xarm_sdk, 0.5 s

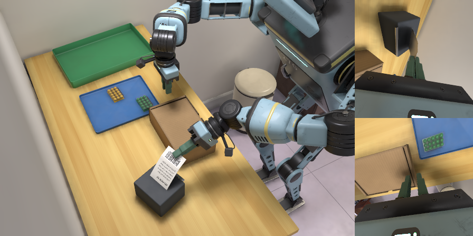R 594 -138 141, 0 1 -100, -2 -100 -1, 16. L 695 145 150, 88 -5 -47, 47 15 87, 0. Base. Camera 993 749 1086, -29 -59 -75, -89 45 -1
right.set_servo_cartesian([593.7, -137.7, 140.8, -179.4, 0.2, -1.3])
right.set_gripper_position(127)
left.set_servo_cartesian([695.0, 145.1, 149.7, 118.5, 9.0, 91.3])
left.set_gripper_position(2)
base.move(0.0, 0.0, 0.0)

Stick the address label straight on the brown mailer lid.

left.set_servo_cartesian([671.5, 120.8, 189.9, 125.9, 6.1, 74.9])
